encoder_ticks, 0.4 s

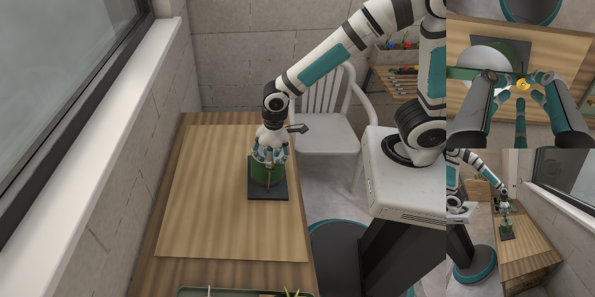R joints -8 10 126 -1 44 -46, 465 55 223, 0 -1 -100, 59 81 -1, 40, tips 0 -28 146, 26 -9 147, 17 23 146, -16 23 147, -27 -9 146. Torso joints 728. Base. Camera 411 694 903, 23 -67 -70, -96 -27 -6
1959,2156,3483,2042,2551,1525,40,0,-28,146,26,-9,147,17,23,146,-16,23,147,-27,-9,146,728,0,0,2048

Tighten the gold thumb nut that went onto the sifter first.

1951,2177,3492,2049,2520,1261,40,0,-28,146,27,-9,146,16,23,146,-16,22,147,-27,-9,146,728,0,0,2048
